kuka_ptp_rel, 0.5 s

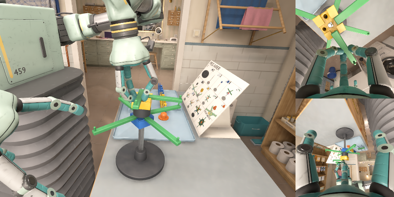R joints 79 81 -66 137 -94 78 81, 349 -234 268, 18 55 -81, -70 65 29, 142, tips 0 -82 147, 71 41 146, -71 41 146. L joints 104 11 -86 106 -125 116 64, 440 -23 288, 19 2 -98, 97 12 19, 9, tips 0 18 145, 6 -8 141, -5 -8 141. Torso joints 427. Base. Camera 552 -399 471, -19 88 -43, 97 24 5

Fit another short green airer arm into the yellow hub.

L: PTP_REL {A1 -1.16, A2 0.23, A3 -0.59, A4 0.98, A5 -0.88, A6 -0.70, A7 1.04}
L: GRIP(6.5)
